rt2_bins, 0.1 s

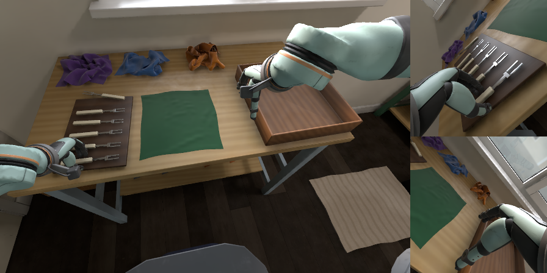R 488 -187 170, 0 0 -100, 100 0 0, 81, tips 13 -10 103, 18 89 104, 3 90 105. L 468 255 21, 0 0 -100, -100 0 0, 28, tips 13 -20 104, 18 -60 105, 4 -60 105. Base. Camera 201 -15 488, 52 -14 -84, -18 -98 5

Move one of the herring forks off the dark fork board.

0 128 128 128 128 128 128 0 128 128 128 128 128 128 128 128 128 128 128 129 128 128 128 198 128 128 128 128 128 128 128 128 128 128 128 128
